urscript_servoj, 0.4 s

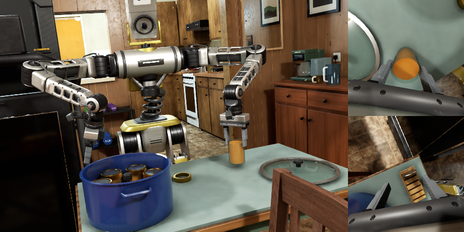R joints 93 62 -118 114 86 -88 -28, 315 -325 160, -29 -25 -92, -95 19 25, 78. L joints 88 57 -117 112 -102 64 2, 375 257 118, -1 0 -100, -82 -57 1, 65. Torso joints 469. Base. Camera 1526 -345 492, -94 28 -18, 30 95 -9
servoj([1.6292, 1.0783, -2.0679, 1.9984, 1.4969, -1.5356, -0.4834]) # right
rq_move(75) # right
servoj([1.5378, 1.0033, -2.0463, 1.9596, -1.7885, 1.1237, 0.0435]) # left
rq_move(104) # left
set_torso([0.469])
set_base([0.000, 0.000, 0.0000])

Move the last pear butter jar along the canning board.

servoj([1.5362, 1.0909, -2.1422, 2.0129, 1.4010, -1.4714, -0.6394]) # right
servoj([1.5269, 0.6598, -1.9911, 1.7713, -1.6983, 1.1421, -0.0633]) # left
rq_move(134) # left
set_torso([0.468])
